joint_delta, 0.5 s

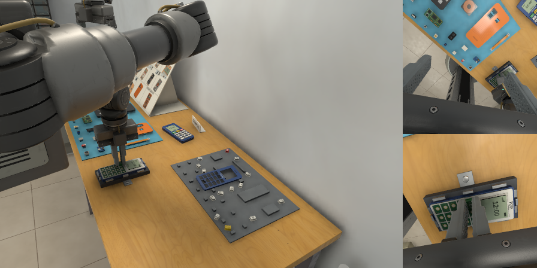R joints 95 -15 -115 114 -64 -5 -43, 311 41 890, -1 0 -100, 99 -17 -1, 8. L joints 142 40 -117 134 -70 34 -157, 381 264 1173, 0 0 -100, 39 -92 0, 110. Torso joints 774. Base. Camera 48 -606 1384, 58 64 -51, 76 -65 5

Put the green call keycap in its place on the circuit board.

R500501500501500500500506 B500500500
